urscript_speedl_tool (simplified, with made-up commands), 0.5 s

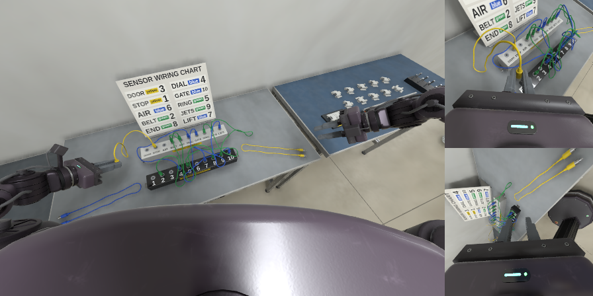R 366 456 327, -65 73 22, 54 64 -54, 28. L -396 505 222, 40 69 61, 87 -8 -48, 13. Base. Head 0 60. Camera 707, 0 87 50, 100 0 0

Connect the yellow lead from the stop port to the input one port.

right: speedl(in_tool([0.000, -0.001, 0.001, 0.00, 0.00, 0.00]), a=5)
right: rq_move(189)
left: speedl(in_tool([-0.103, 0.101, 0.160, 0.05, 0.56, 0.15]), a=5)
left: rq_move(255)
set_base([0.000, 0.000, 0.000])
set_head([0.00, 0.00])
